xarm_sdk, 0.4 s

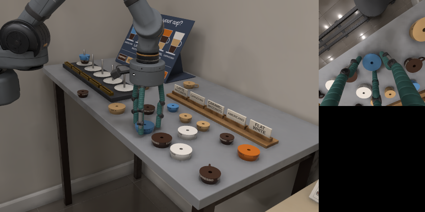R 452 -290 21, 0 0 -100, -17 99 0, 67. Base. Camera -18 -987 444, 55 74 -39, 81 -58 5
arm.set_servo_cartesian([452.5, -290.5, 21.2, 179.9, 0.0, -170.1])
arm.set_gripper_position(448)
base.move(0.0, 0.0, 0.0)

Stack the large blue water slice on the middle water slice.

arm.set_servo_cartesian([452.4, -290.1, 16.9, 180.0, 0.4, -170.0])
arm.set_gripper_position(313)
base.move(0.0, -0.1, 0.0)
